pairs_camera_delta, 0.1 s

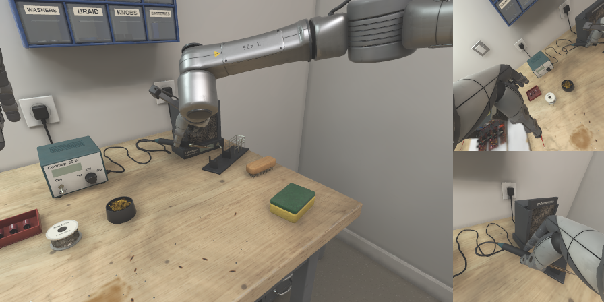R -129 -32 704, -43 68 59, 27 -53 81, 5, tips 15 31 134, 18 57 136, 7 48 68, -11 47 60. L -273 -33 310, 2 91 42, 61 32 -73, 104, tips 9 10 133, 25 -112 135, 6 -113 135, -11 -113 131. Camera 359, -2 -91 -42

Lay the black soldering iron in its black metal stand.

R: position x=+12 y=-7 z=+1 rotation rx=+2.3 ry=-8.5 rz=-4.3 grip=-5 thumb thumb_x=+5 thumb_y=+38 thumb_z=-16 index index_x=+8 index_y=-37 index_z=-21 middle middle_x=+0 middle_y=+0 middle_z=+0 ring ring_x=+0 ring_y=+0 ring_z=+0 | L: position x=+0 y=+0 z=+0 rotation rx=+0.0 ry=-0.1 rz=+0.1
